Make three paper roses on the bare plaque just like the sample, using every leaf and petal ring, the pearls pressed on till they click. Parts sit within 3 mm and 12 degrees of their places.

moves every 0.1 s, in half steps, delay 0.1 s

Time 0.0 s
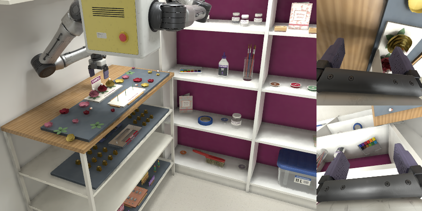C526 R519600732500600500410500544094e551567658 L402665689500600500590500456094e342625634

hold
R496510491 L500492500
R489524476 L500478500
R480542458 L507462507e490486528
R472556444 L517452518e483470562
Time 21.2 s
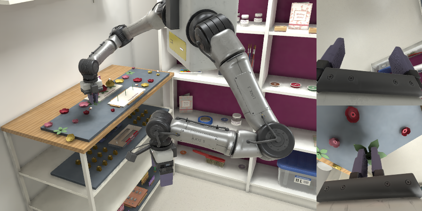C526 R415657592499600500586501551012e448594665 L495659446500600500474500597094e575623433

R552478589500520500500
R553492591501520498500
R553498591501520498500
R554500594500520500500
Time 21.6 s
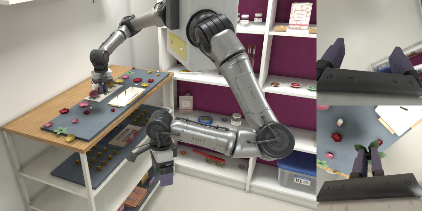C526 R426654611500600500593500538012e461584680 L495659446500600500474500597094e575623433

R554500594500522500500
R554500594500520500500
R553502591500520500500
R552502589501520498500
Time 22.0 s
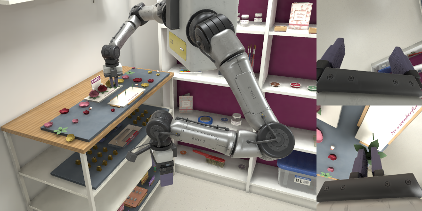C526 R437654630499600500597501524012e476570691 L495659446500600500474500597094e575623433

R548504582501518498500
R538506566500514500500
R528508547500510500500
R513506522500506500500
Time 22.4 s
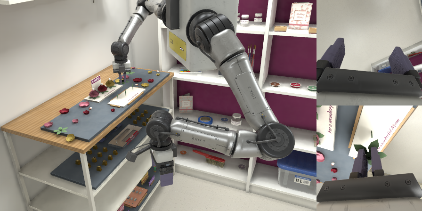C526 R446655644500600500599500513012e484559695 L495660446500600500474500597094e575623433

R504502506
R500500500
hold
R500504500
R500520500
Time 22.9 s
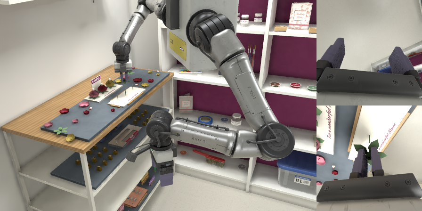C526 R446655645500600500599500512012e485558695 L495659446500600500474500597094e575623433

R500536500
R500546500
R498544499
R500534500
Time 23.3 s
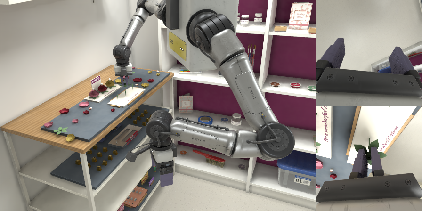C526 R446663645500600500599500512012e482563694 L495659446500600500474500597094e575623433

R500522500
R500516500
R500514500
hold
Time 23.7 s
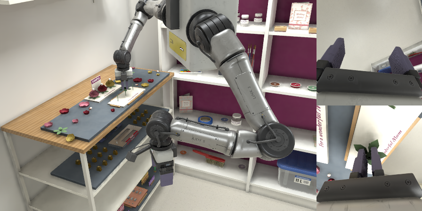C526 R446668645500600500599500512012e481566693 L495659446500600500474500597094e575623433

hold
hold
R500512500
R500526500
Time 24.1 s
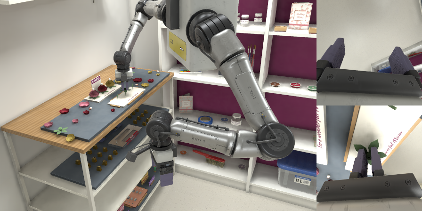C526 R446669645500600500599500512012e480567693 L495659446500600500474500597094e575623433

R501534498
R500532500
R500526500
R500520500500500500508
